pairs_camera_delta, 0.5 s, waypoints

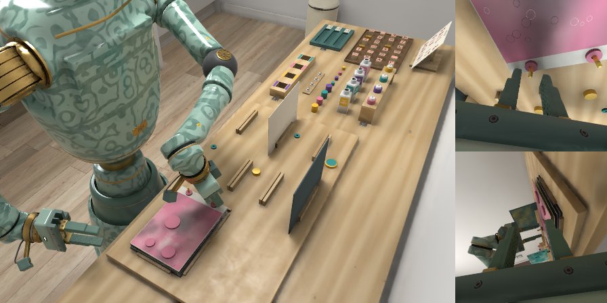R -305 196 868, 99 14 0, -10 68 73, 40. L -32 117 963, 31 57 76, -50 -59 64, 28. Base. Camera 813, -3 -73 -69

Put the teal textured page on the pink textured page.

R: position x=+1 y=-1 z=+0 rotation rx=-0.1 ry=+0.0 rz=+0.0 | L: position x=+88 y=-169 z=+23 rotation rx=-11.4 ry=-18.4 rz=+2.6 grip=+9 | base forward=+0 left=+0 turn_left=+0.0
